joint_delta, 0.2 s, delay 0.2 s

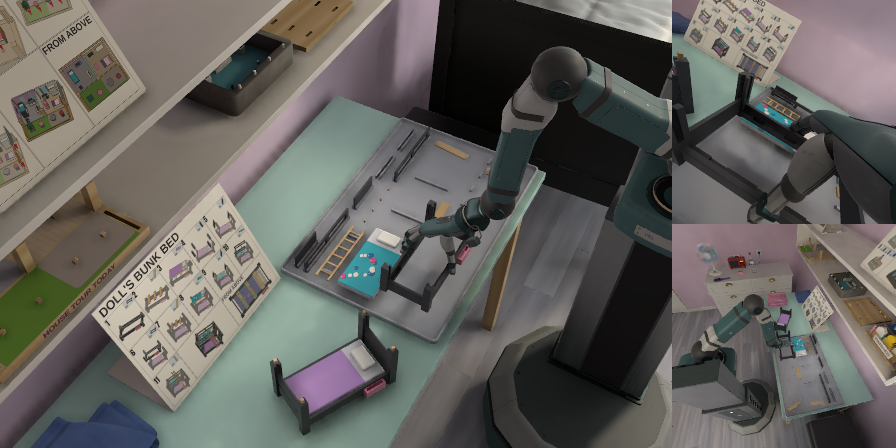R joints 70 55 122 -37 25, 256 -449 98, 27 0 -96, 1 -100 0, 96, tips 16 -15 122, 21 110 121, 4 109 124. Torso joints 757. Base. Camera 1326 -34 1508, -56 -35 -75, -52 85 -1

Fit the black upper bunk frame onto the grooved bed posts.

R499360558583500499t499535503i499472506m501480502 B500500500
